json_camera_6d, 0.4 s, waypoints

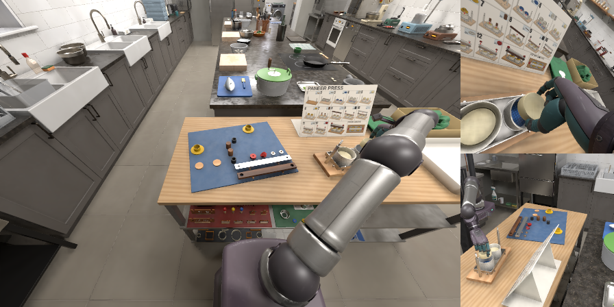R 691 -54 750, 0 67 75, 49 -65 58, 39, tips 16 10 125, 15 83 125, 6 44 67, -10 42 60, -22 40 54. Base. Head 0 48. Camera 1511, 0 -67 -74
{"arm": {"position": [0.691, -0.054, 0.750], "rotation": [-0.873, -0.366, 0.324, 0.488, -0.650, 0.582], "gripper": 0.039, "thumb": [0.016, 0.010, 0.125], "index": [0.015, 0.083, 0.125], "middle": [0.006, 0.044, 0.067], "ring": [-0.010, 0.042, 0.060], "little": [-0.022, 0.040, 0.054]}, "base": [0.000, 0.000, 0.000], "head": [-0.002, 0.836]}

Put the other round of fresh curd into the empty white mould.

{"arm": {"position": [0.691, -0.052, 0.752], "rotation": [-0.873, -0.364, 0.325, 0.488, -0.651, 0.581], "gripper": 0.024, "thumb": [0.015, 0.014, 0.125], "index": [0.015, 0.077, 0.125], "middle": [0.006, 0.044, 0.067], "ring": [-0.010, 0.042, 0.059], "little": [-0.021, 0.040, 0.054]}, "base": [0.000, 0.000, 0.000], "head": [-0.003, 0.836]}
